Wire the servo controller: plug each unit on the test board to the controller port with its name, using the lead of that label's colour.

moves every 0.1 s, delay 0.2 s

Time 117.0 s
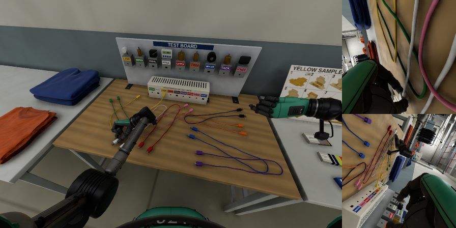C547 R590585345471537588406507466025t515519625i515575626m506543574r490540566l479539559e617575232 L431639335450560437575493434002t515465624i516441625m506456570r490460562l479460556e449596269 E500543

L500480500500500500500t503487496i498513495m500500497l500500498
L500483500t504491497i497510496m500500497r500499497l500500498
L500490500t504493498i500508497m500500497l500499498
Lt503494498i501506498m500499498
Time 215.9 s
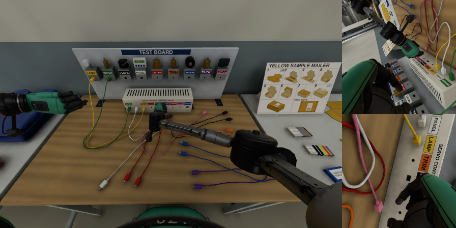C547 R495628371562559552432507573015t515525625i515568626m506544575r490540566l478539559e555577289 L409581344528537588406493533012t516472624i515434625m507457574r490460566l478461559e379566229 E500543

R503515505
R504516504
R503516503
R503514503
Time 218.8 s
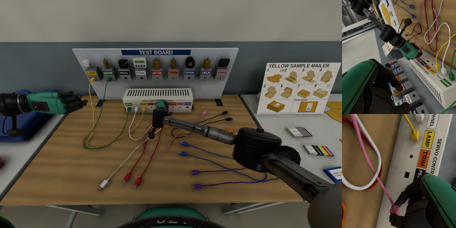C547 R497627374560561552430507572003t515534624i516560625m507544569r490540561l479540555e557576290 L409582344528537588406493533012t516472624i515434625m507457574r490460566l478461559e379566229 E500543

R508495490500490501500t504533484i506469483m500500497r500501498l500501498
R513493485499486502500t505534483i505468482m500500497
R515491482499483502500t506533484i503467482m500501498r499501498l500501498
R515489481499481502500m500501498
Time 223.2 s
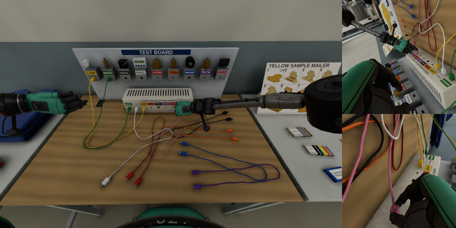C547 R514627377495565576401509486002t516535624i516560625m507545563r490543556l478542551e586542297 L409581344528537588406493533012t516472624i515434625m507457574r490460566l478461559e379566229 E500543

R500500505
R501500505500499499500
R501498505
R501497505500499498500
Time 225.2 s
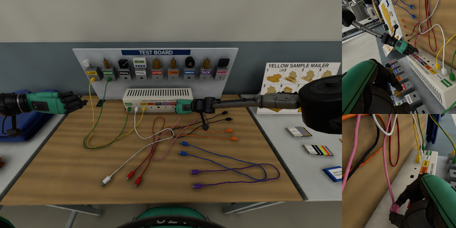C547 R514627381494565575401505488002t517536624i516559625m507545563r490543556l478542551e584543298 L409581344528537588406493533012t516472624i515434625m507457574r490460566l478461559e379566230 E500543

R502497505
R502498506
R502500506t500532485i507466482
R502501505
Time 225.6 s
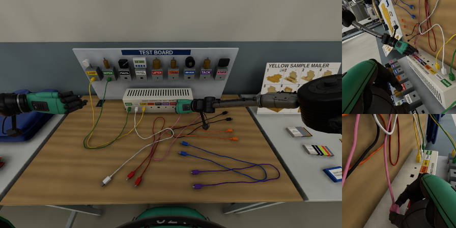C547 R514627381494565576401505488002t517536624i516560625m507545563r490543556l478542551e583543298 L409581344528537588406493533012t516472624i515434625m507457574r490460566l478461559e379566230 E500543

hold
hold
R501500503t499517494i503482493
R500499501t501500500i500499500
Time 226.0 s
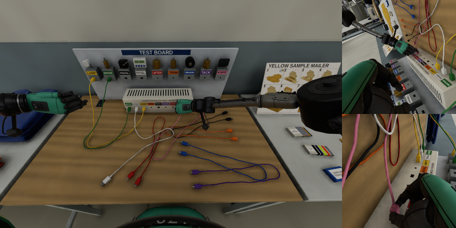C547 R514627381494565576401505488002t517536624i516560625m507545563r490543556l478542551e583543298 L409581344528537588406493533012t516472624i515434625m507457574r490460566l478461559e379566230 E500543

R500499501500500500500t500499500i500501500
Rt500499500i500501500
Rt500499500i500501500
R500499499t500498500i500502500
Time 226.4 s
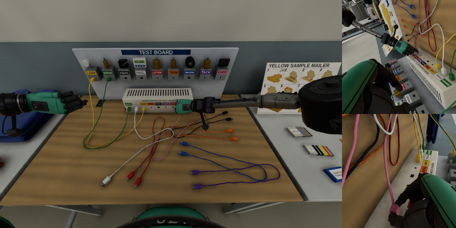C547 R514627381494565576401505488005t517533624i515562626m507545563r490543556l478542551e584543297 L409581344528537588406493533012t516472624i515434625m507457574r490460566l478461559e379566229 E500543

R500494494t499494500i500504500m500499504r500498503l500499503
R500489489r500497504
R501486485t499497500i500502500m499499507r500498506l501498506
R500486481m499500505r500500504
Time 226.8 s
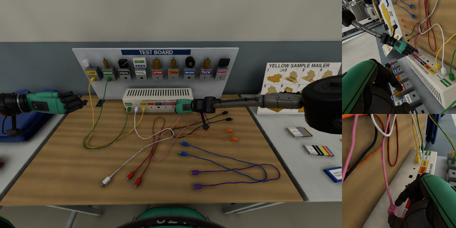C547 R514625379494565576401505488010t516529624i516565626m507544565r490542558l478541553e585542297 L409581344528538588406493533012t516472624i515434625m507457574r490460566l478461559e379566229 E500543

R499487476501502500500t499500500m500501504r500500503l500500503
R498490470501504499500m500500502r500500502l500500502
R499490465502505499500m500500502r500500502l500500502
R499489462504505500500m500500502r500500502
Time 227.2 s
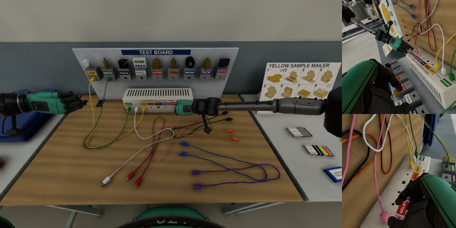C547 R514620372495565576401505489013t516528624i516566626m506544571r490541563l479539557e594543292 L409581344529537588406493533012t516472624i515434625m507457574r490460566l478461559e379566229 E500543

R500490465504505500500m500500502r500500502
R499492472503504499500m500500502
R499496485
R499499495500501500500
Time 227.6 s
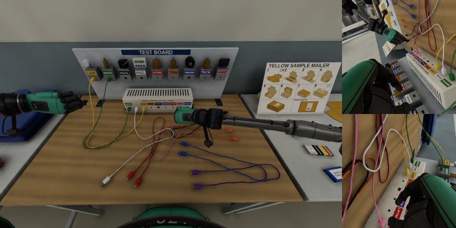C547 R514615355502561579400507498013t515527624i516566626m506544573r490540566l478539559e605554281 L409581344529537588406493533012t516472624i515434625m507457574r490460566l478461559e379566229 E500543

hold
hold
R506501498500505500500t500498500i500501500
R513500496500511500500
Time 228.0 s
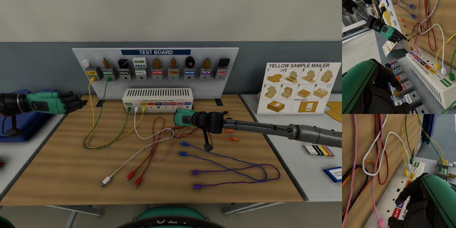C547 R514615353504560580400507499013t515527624i516566626m506544574r490540566l478539559e607556279 L409581344528537588406493533012t516472624i515434625m507457574r490460566l478461559e379566229 E500543

R519500494500515500500
R521501494501517499500i499501500
R523501494501519499500
R523500494500519500500
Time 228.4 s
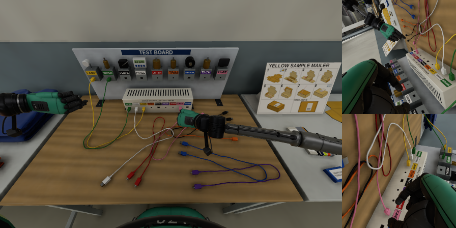C547 R519615351515561578401507513015t515526624i516567626m506544574r490540566l478539559e608559275 L409581344528537588406493533012t516472624i515434625m507457574r490460566l478461559e379566229 E500543

R523500493500519500500
R523501494500519499500
R523501494500519499500
R522500494501519499500
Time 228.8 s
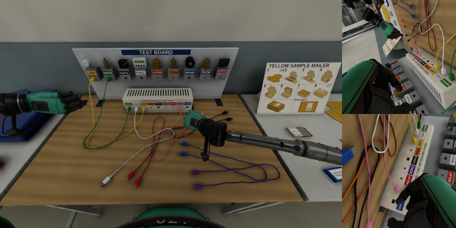C547 R531615348539560570410507543015t515526624i515568626m506544574r490540566l478539559e610563271 L409581344528537588406493533012t516472624i515434625m507457574r490460566l478461559e379566229 E500543

R523500494501519499500
R523501494500518499500e498503501
R523501495500518499500e497502502
R523501495500519499500e496504502
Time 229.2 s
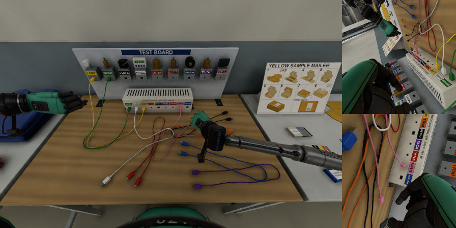C547 R542616345557560557426508567015t515526624i515568626m506544574r490540566l478539559e609565270 L409581344528537588406493533012t516472624i515434625m507457574r490460566l478461559e379566229 E500543

R523501495500519499500
R523501495500519499500
R524500495501519499500
R524500495501519499500
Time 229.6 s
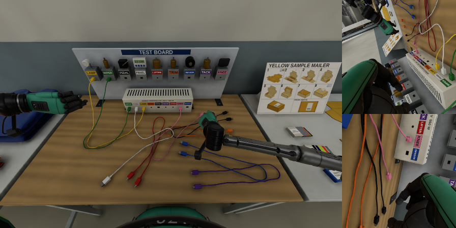C547 R553616342571559539447508584015t515526624i515568626m506544574r490540566l478539559e608567270 L409581344528538588406493533012t516472624i515434625m507457574r490460566l478461559e379566229 E500543

R524501495500519500500
R524501495500519500500
R524501496500518499500
R524501496500518499500
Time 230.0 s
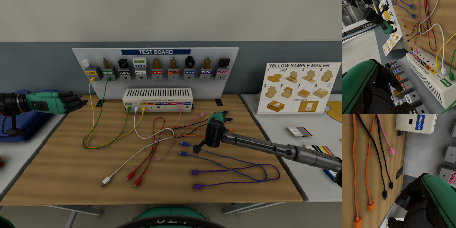C547 R564617339579559517473507596015t515526624i515568626m506544574r490540566l478539559e607569270 L409581344528537588406493533012t516472624i515434625m507457574r490460566l478461559e379566229 E500543

R523502496500518499500e497500503
R520504496500517499500
R516510497501513499500
R511519497500507500500
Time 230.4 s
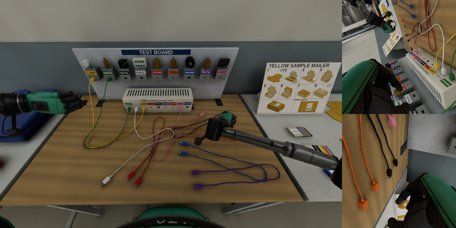C547 R574618337581558496500507600015t515526624i515568626m506544574r490540566l478539559e606570270 L409581344528537588406493533012t516472624i515434625m507457574r490460566l478461559e379566229 E500543

R506523498500503500500
R502524499
R500515500
hold
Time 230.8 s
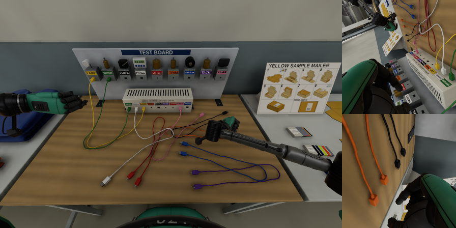C547 R578625335580558488510507599015t515526624i515568626m506544574r490540566l478539559e605572270 L409581344528537588406493533012t516472624i515434625m507457574r490460566l478461559e379566229 E500543

R500500500
hold
R500501500
R502506503500499501500
R504511506500498503500
R505514506
